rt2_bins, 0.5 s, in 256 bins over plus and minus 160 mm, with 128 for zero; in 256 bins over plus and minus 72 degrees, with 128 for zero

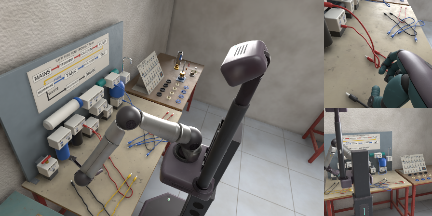R 527 197 136, 48 -12 -87, -24 -97 0, 15, tips 17 26 106, 17 68 107, 6 44 74, -10 40 66, -21 39 59. Base. Camera 44 754 1161, 19 -76 -62, -93 -35 14

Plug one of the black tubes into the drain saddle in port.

0 149 143 82 128 129 131 216 128 128 128 128 128 128 128 128 128 128 128 128 128 128 128 128 128 128
